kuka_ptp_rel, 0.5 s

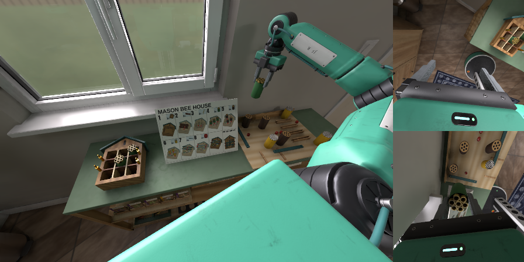R joints 111 82 -93 95 -86 107 -82, 491 -581 353, 1 -1 -100, -100 -10 -1, 45. L joints -12 119 22 97 119 -94 17, 491 505 443, 0 0 -100, 0 -100 0, 110. Torso joints 646. Base. Head -28 48. Camera 123 -38 655, 59 -32 -74, -48 -88 0

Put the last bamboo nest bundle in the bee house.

R: PTP_REL {A1 1.11, A2 -7.72, A3 0.48, A4 10.04, A5 6.13, A6 -1.00, A7 18.54}
R: GRIP(36.9)
L: PTP_REL {A1 0.03, A2 -0.06, A3 -0.04, A4 0.08, A5 -0.05, A6 0.03, A7 0.04}
